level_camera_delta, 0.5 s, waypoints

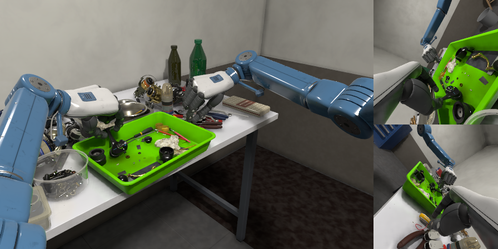R 21 445 951, -48 87 7, -74 -36 -57, 0, tips 21 52 177, 23 80 178, 9 61 106, -14 57 94, -30 56 85. L -235 410 786, 0 84 54, -81 32 -49, 9, tips 21 -45 177, 22 -87 178, 9 -62 106, -14 -57 94, -31 -56 85. Camera 492, 0 44 90, 100 0 0

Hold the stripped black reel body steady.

R497505499t500500500i499500500m500500500r501500500l500500499 L497517511500501500501t500500500i500499500m499500500r500500500l500500500
